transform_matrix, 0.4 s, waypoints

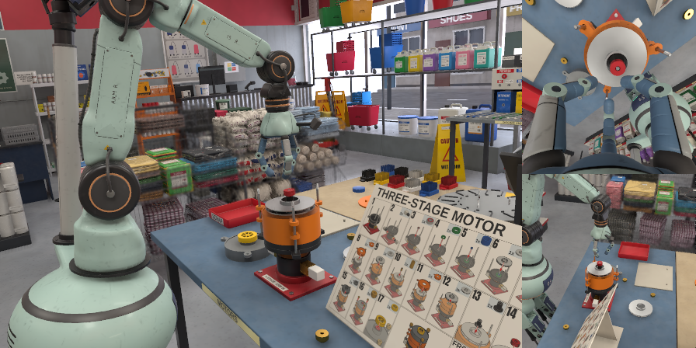R 373 -62 1086, 0 1 -100, -97 -24 0, 39, tips 0 -27 146, 24 14 146, -24 14 147. Base. Camera -186 -898 1327, 50 83 -24, 85 -53 -8
matrix: 0.239 -0.971 0.000 0.373 -0.971 -0.239 0.012 -0.062 -0.012 -0.003 -1.000 1.086; gripper: 0.039; thumb: 0.000 -0.027 0.146; index: 0.024 0.014 0.146; middle: -0.024 0.014 0.147
base: 0.000 0.000 0.000

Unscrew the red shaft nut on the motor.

matrix: 0.153 -0.988 -0.004 0.374 -0.988 -0.153 0.001 -0.086 -0.002 0.004 -1.000 1.076; gripper: 0.040; thumb: 0.000 -0.028 0.146; index: 0.025 0.014 0.147
